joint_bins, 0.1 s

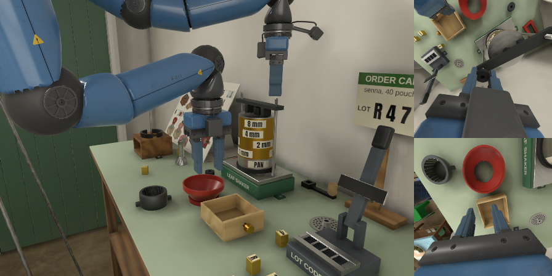R joints -20 4 99 0 -103 116, 438 -85 122, 0 -1 -100, 100 -10 0, 38. L joints -27 52 50 0 -102 165, 636 -71 277, -1 0 -100, 67 74 -1, 29. Torso joints 825. Base. Camera 147 -641 361, 45 85 -27, 88 -47 -2

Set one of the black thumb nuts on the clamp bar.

128 128 128 128 128 128 104 128 128 128 128 128 128 3 128 128 128 128
